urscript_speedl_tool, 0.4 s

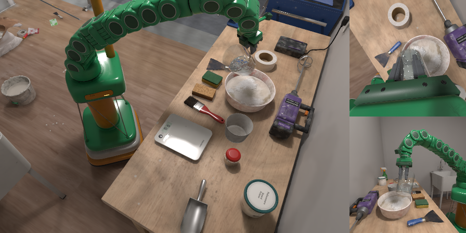R 337 694 858, 31 92 25, 63 0 -78, 26. Camera 938, 0 82 57, 100 0 0

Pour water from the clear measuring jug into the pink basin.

speedl(in_tool([0.141, -0.030, 0.052, -0.07, 0.26, 0.12]), a=5)
rq_move(255)
